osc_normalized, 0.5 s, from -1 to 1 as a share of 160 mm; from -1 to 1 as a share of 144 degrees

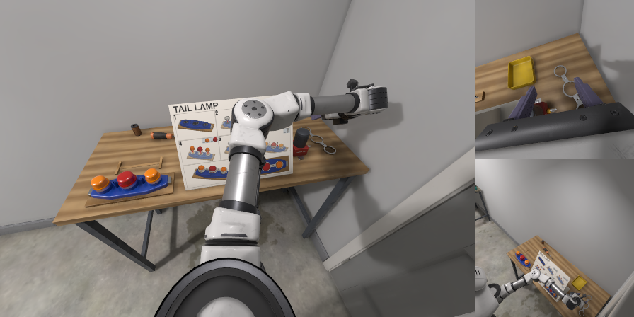R 797 -459 155, 73 -2 -68, -4 -100 -2, 74. Base. Camera 250 -13 535, 69 -11 -71, -16 -99 0

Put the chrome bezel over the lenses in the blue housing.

[0.135, -0.184, -0.518, 0.001, 0.004, -0.034, -0.34, 0.000, 0.000, 0.000]
